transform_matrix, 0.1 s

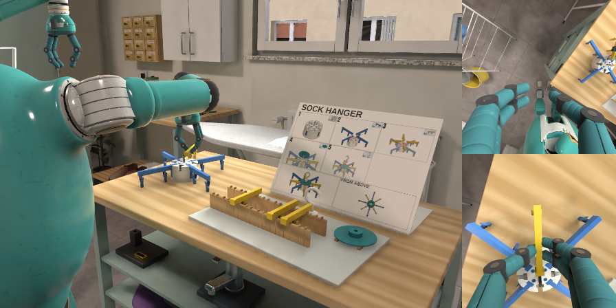R 596 -253 86, 1 -6 -100, -2 -100 6, 4, tips 0 -11 145, 12 10 146, -12 9 147. L 491 128 387, 0 0 -100, 0 -100 0, 30, tips 0 24 146, 12 -23 147, -12 -23 147. Base. Camera -675 -609 453, 95 15 -28, 16 -99 0
right matrix: 1.000 -0.021 0.005 0.596 -0.020 -0.998 -0.062 -0.253 0.006 0.062 -0.998 0.086; gripper: 0.004; thumb: 0.000 -0.011 0.145; index: 0.012 0.010 0.146; middle: -0.012 0.009 0.147
left matrix: 1.000 0.001 0.003 0.491 0.001 -1.000 0.001 0.128 0.003 -0.001 -1.000 0.387; gripper: 0.030; thumb: 0.000 0.024 0.146; index: 0.012 -0.023 0.147; middle: -0.012 -0.023 0.147
base: 0.000 0.000 0.000

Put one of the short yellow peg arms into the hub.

right matrix: 1.000 -0.022 0.006 0.596 -0.021 -0.998 -0.061 -0.254 0.008 0.061 -0.998 0.083; gripper: 0.000; thumb: 0.000 0.012 0.132; index: 0.012 -0.008 0.138; middle: -0.012 -0.010 0.137
left matrix: 1.000 0.002 0.003 0.491 0.002 -1.000 0.001 0.128 0.003 -0.001 -1.000 0.387; gripper: 0.029
